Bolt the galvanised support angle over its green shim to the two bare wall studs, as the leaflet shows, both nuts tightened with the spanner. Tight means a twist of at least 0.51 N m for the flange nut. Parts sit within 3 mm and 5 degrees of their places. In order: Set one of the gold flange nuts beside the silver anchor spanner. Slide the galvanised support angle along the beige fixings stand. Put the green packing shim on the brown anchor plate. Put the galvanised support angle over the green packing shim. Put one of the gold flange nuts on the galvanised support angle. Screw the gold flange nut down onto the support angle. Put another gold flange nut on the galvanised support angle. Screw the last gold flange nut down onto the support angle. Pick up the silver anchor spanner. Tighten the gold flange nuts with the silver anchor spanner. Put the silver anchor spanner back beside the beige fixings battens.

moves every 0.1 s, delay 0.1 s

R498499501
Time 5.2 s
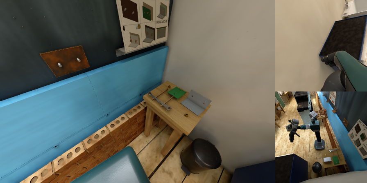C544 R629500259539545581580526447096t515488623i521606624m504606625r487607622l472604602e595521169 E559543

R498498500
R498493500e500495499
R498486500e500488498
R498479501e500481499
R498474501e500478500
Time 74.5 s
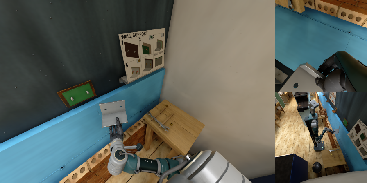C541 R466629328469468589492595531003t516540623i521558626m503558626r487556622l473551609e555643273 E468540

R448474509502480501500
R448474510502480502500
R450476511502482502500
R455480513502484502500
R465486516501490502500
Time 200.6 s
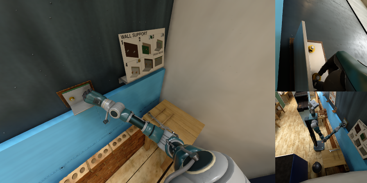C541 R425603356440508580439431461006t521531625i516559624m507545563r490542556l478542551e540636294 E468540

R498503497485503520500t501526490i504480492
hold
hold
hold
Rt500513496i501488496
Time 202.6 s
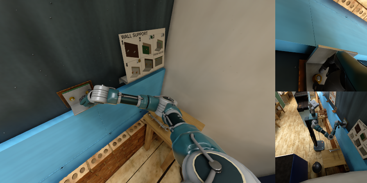C541 R425604355441507580471591470015t516526625i515568626m507543574r490541565l478540558e536598326 E468540

R500500498533496454500
R500500498531497457500l500499501
R499500498520499472500
R499500498508500488500
hold
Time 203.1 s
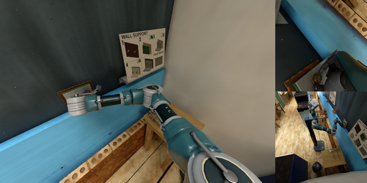C541 R426604356441508580541589522015t515526625i515568626m507543574r490540566l478539560e519583329 E468540

R500500498
R499500498498500503500t500503500i500497500
R498500498491501512500t500506500i500495500
R499500498485502521500i500494500
R500500498488501517500t500502500i500494500
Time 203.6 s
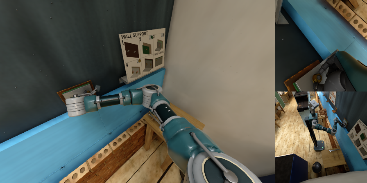C541 R426604356441508580537591518012t515528625i515566626m507543574r490540566l478539560e520584329 E468540

R501500499494500507500t500499500i500494500
Ri501494500
R499500498498500503500t501506498i501495498
R499500498488502517500t502517495i502487495m500500498r500500498l501501498
R499499498477503532500t503526491i504478490m500500497r500500497
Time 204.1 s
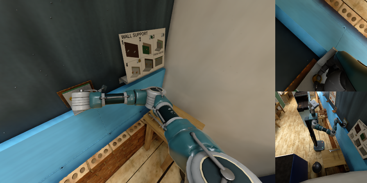C541 R426604356441508580520598504007t515529624i516560626m507544574r490540566l478539560e525588329 E468540

R500499498470504541500t503527490i504476489m500500497l501501497
R500499498469504542500m500500497r500500497
R500499498469504542500m500500497r500500497l501500498
R500499498470504543500t509525491m500500497l500500498
R500499498470504543500m500500497r500500497l500500498e526541475
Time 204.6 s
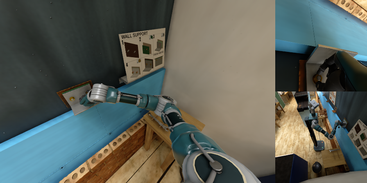C541 R425604355441509580452576456004t510532623i520558625m507544569r490540561l479540556e541604323 E468540

R500499498470504543500
R500500498470504543500t511525490m500500497r500501497l500501498
R500500499470504543500
R500500499469504543500t512526490m500500497r500501498l500501498
R500501499469505543500
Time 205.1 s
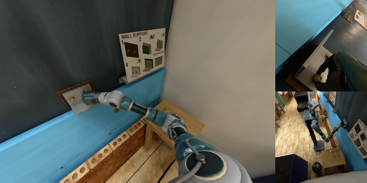C541 R425603356440509580420494441005t512531624i520558625m507544565r490541558l478541553e547624307 E468540

R500501499469505543500
R499502499469505542500m500501499r500501499l500501499
R499502499469505542500e473527461
R499503499471505539500
R498503498481504525500t508527489r500501499
